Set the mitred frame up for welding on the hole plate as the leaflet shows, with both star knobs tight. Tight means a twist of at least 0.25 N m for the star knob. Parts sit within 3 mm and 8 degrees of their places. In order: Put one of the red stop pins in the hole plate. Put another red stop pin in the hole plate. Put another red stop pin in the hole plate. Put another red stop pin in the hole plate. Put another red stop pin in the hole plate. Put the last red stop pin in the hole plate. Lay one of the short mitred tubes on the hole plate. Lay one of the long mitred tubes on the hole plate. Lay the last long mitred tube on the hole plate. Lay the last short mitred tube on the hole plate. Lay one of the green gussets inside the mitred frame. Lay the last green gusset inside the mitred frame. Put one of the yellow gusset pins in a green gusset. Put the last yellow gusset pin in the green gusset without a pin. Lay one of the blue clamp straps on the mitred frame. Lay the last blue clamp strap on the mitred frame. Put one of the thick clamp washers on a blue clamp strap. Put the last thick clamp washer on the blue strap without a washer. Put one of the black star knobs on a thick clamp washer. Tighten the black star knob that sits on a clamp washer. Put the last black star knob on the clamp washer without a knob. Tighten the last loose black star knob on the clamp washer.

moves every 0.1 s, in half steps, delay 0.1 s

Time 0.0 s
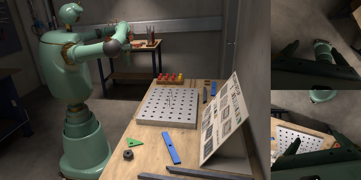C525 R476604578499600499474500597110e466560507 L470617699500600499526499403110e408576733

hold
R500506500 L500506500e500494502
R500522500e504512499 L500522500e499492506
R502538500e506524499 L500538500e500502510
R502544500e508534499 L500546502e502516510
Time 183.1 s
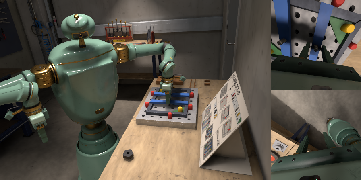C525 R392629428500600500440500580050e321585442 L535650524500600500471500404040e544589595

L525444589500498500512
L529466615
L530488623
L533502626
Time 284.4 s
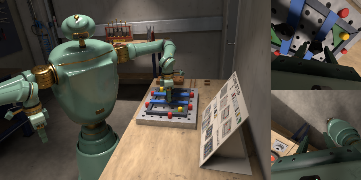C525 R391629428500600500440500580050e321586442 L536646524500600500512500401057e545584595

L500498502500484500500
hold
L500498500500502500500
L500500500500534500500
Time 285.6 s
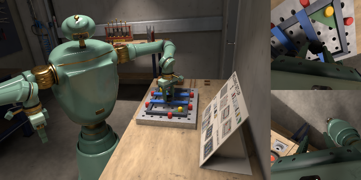C525 R391629428500600500440500580050e321586442 L535646524500600500413500451046e544585595

L500500502502612500500
L500500502502612500500
L500500502502612500500
L502500502502612500500
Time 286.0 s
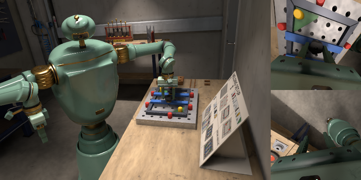C525 R391629428500600500440500580050e321586442 L535646524500600499405500532046e544587596

L502500502502612500500
L502500502502612500500e500500500
L502500502502610500500
L502500502502612500500
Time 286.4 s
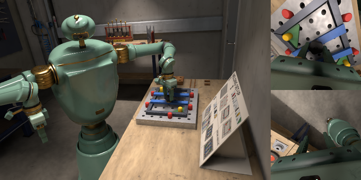C525 R391629428500600500440500580050e321586442 L535646524500600499460501592046e544588596

L502500502502612500500
L502500502502614500500
L502500500502612500500
L502500500502610500500
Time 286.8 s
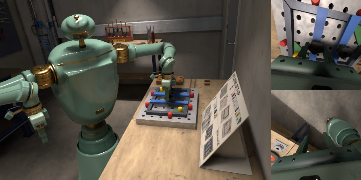C525 R391629429500600500440500580050e321585442 L535646524500600499542501591046e544589596

L502498500502610500500e502500498
L502498500500602498500
L502498500500588498500
L502498500500572498500
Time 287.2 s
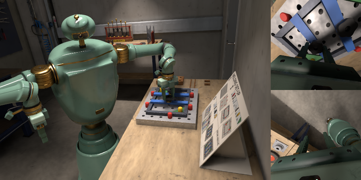C525 R391629428500600500440500580050e321586442 L535646524500600500594500533046e544590596

L502498500500556498500
L502498500500548500500
L502498500500548500500
L500498498500548500500
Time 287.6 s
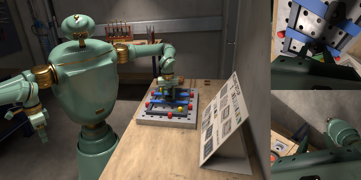C525 R391629428500600500440500580050e321586442 L535646524500600500599500486046e544591596

L500498498500548500500
L500498500500538500500
hold
hold
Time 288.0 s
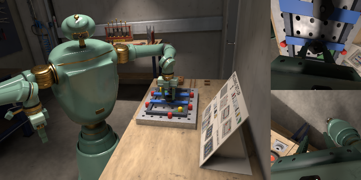C525 R391629428500600500440500580050e321586442 L535646524500600500592500461047e544591596

L500498500500504500514
L500498500500504500511
hold
L500484500500500500500
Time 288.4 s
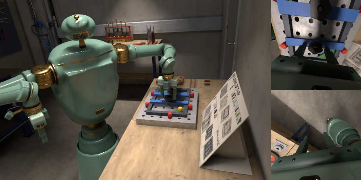C525 R392629428500600500440500580050e321586442 L536646524500600500591500459057e544591596

L502460500500496498500
L511444504500472498500
L522442509500438500522
L530448511500416500500
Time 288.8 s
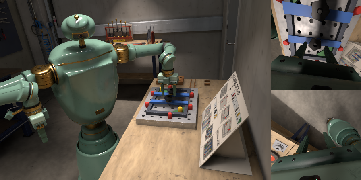C525 R391629428500600500440500580050e321586442 L537637525501600500596499473057e544588596

L534456511500410500500
L534460511500410500500
L535460513500410500500
L535460513500410498500
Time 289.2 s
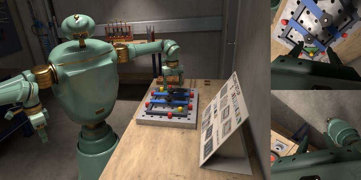C525 R392629428500600500440500580050e321586442 L544629527500600500595500530079e544585598

L534462511500412498500
L528468510500424500500e499480504
L522476509502442500500
L515482506502462500500
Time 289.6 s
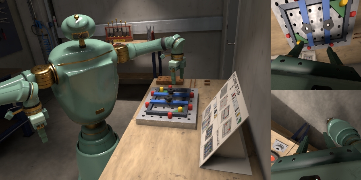C525 R392629428500600500440500580050e321586442 L551621529500600500559500581079e543581599

L507490503500478500500
L502496502500490498500
hold
hold
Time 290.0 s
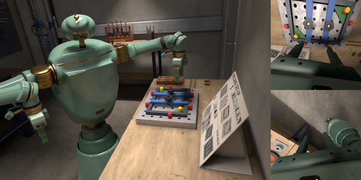C525 R392629428500600500440500580050e321586442 L553618530500600500541500591079e543580599

hold
hold
hold
hold
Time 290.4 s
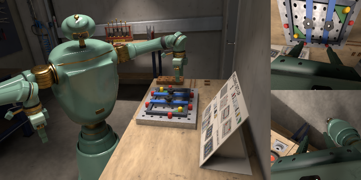C525 R392629428500600500440500580050e321586442 L553618530501600500541500591079e543580599

hold
hold
hold
hold
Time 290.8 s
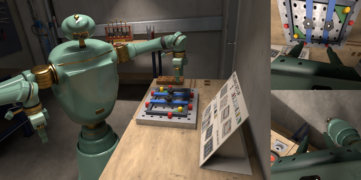C525 R391629428500600500440500580050e321586442 L553618530501600500541500591079e543580599

done
